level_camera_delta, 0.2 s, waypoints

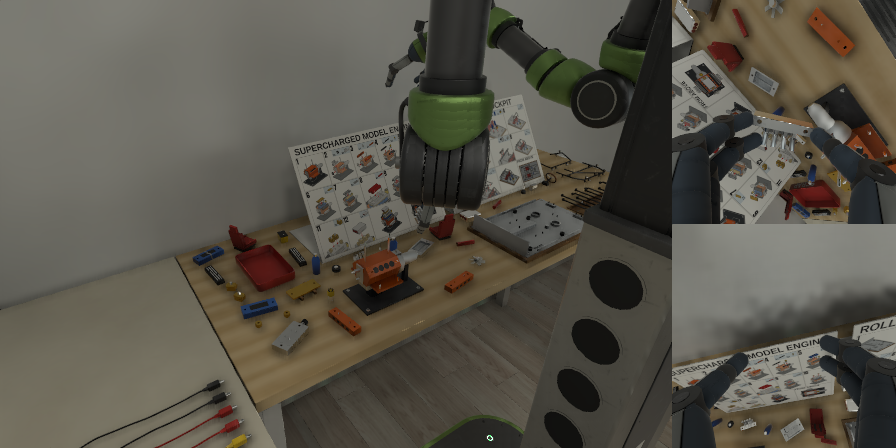R 171 251 1167, -35 77 54, 90 11 42, 73, tips 0 -46 145, 12 44 147, -12 44 147. L 182 474 859, -9 91 40, -28 37 -89, 53, tips 0 36 146, 12 -39 147, -12 -30 146. Base. Camera 1421, -1 50 87, 100 3 0

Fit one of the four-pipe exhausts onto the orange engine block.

R500500500500500500501t500500500i500500500m500500500 L462474483509453492485t500496500i500505500m500500500 B500500500
